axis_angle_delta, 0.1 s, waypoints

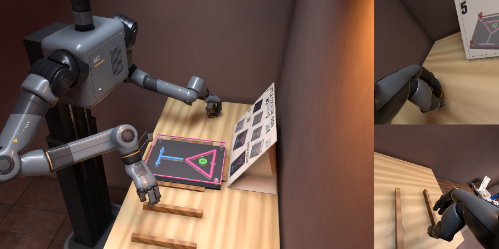R 401 -261 142, 0 2 -100, 83 -56 -1, 38, tips 17 19 123, 26 74 124, 6 74 125, -13 40 66. L 396 455 17, 0 -1 -100, -56 -83 1, 21, tips 16 -27 124, 25 -65 125, 6 -64 125, -13 -40 67. Base. Camera 798 -937 1006, -29 75 -59, 93 37 1

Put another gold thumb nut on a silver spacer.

right position: 0.0 0.1 -0.1; rotation: -0.32 0.71 -0.62 0.4; gripper: 3.8; thumb: 0.0 0.1 0.0; index: 0.0 0.0 0.0; middle: 0.0 0.0 0.0; ring: 0.0 0.0 0.0
left position: -0.1 0.0 -0.2; rotation: -0.28 0.96 -0.07 0.3; gripper: 0.3; thumb: 0.2 -1.5 -0.4; index: -0.1 0.7 -0.3; middle: 0.0 0.7 -0.2; ring: 0.0 0.0 -0.3
base: 0.0 0.0 0.0
